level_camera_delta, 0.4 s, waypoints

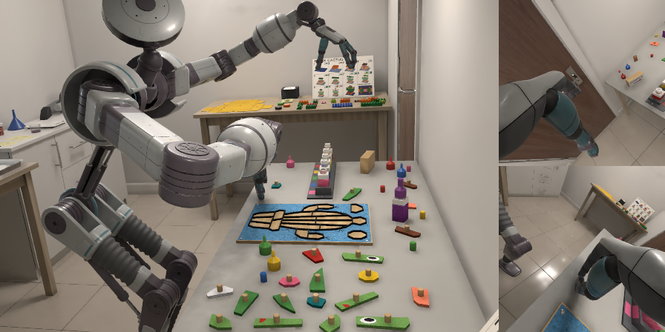R -7 532 1462, 0 100 1, -5 -1 100, 4, tips 21 40 153, 24 74 155, 9 54 88. L 340 202 2026, 0 100 0, -88 0 48, 119, tips 22 14 152, 30 -130 154, 6 -130 154. Base. Camera 557, -2 29 96, 100 8 0

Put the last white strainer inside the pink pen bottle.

R544459500499511500496t502511497i502490497m500500494 L500500500500500500500 B500500500
